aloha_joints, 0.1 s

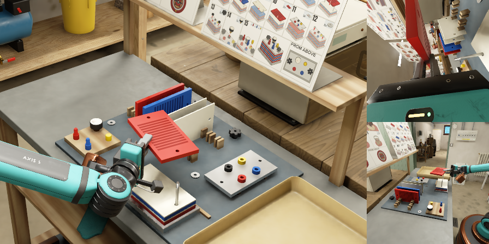R joints 41 -19 132 -80 -69 -23, 542 -148 206, 90 43 1, -1 4 -100, 12. Base. Camera -331 -1087 1146, 60 56 -56, 71 -71 5
[0.717, -0.337, 2.308, -1.389, -1.196, -0.402, 0.10, 0.000, 0.000, 0.000]

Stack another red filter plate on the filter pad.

[0.868, -0.246, 2.306, -1.520, -1.488, -0.509, 0.00, 0.000, 0.000, 0.000]
